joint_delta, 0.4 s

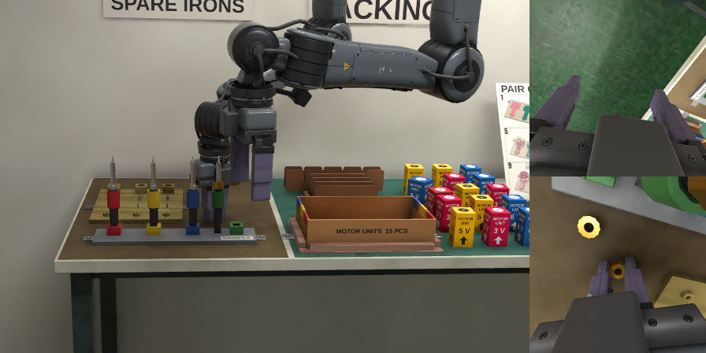R joints -7 9 -22 81 -16 -70 -64, 325 -154 14, 0 0 -100, 98 21 0, 21. L joints -7 -5 8 110 -18 -102 9, 383 253 205, 0 0 -100, 0 -100 0, 94. Torso joints 647. Base. Camera 736 1310 528, -32 -91 -27, -94 33 3

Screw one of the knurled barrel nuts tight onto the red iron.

R487500519549469462491493
